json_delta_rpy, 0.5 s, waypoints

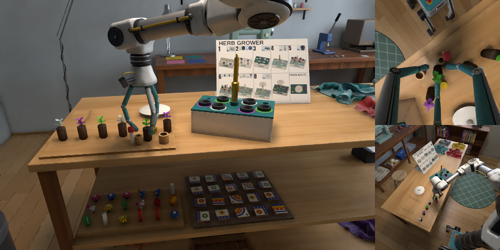R 478 -250 55, 0 0 -100, 91 41 0, 53, tips 0 -33 200, 29 16 199, -28 16 199. Base. Camera -301 -303 408, 91 -9 -41, -11 -99 -2

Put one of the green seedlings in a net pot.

{"arm": {"position": {"x": 0.0, "y": -1.4, "z": -2.2}, "grip": 0.14, "thumb": {"thumb_x": 0.0, "thumb_y": 13.7, "thumb_z": 0.0}, "index": {"index_x": -11.3, "index_y": -6.8, "index_z": 0.0}, "middle": {"middle_x": 11.4, "middle_y": -6.8, "middle_z": 0.0}}}
